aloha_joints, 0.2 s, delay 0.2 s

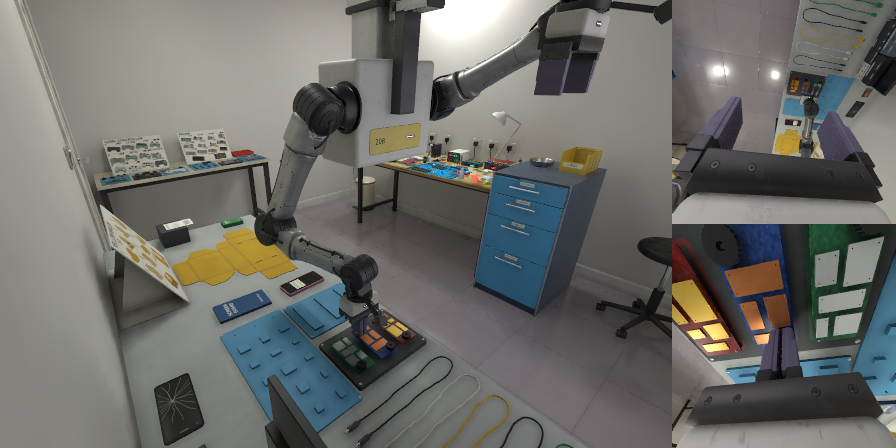R joints -25 15 -7 118 10 -90 11, 232 -260 844, 0 0 -100, 2 -100 0, 2. L joints 117 6 -92 76 116 -97 71, 508 -52 1435, 0 0 -100, 0 -100 0, 94. Torso joints 528. Base. Camera 751 -704 1449, -74 54 -40, 59 80 -2
[2.041, 0.105, -1.614, 1.322, 2.024, -1.692, 1.235, 1.00, -0.441, 0.259, -0.119, 2.056, 0.182, -1.576, 0.200, 0.02, 0.528, 0.000, 0.000, 0.000]

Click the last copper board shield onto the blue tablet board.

[2.041, 0.104, -1.613, 1.321, 2.025, -1.692, 1.235, 1.00, -0.381, 0.268, -0.098, 2.277, 0.220, -1.858, 0.241, 0.57, 0.529, 0.000, 0.000, 0.000]
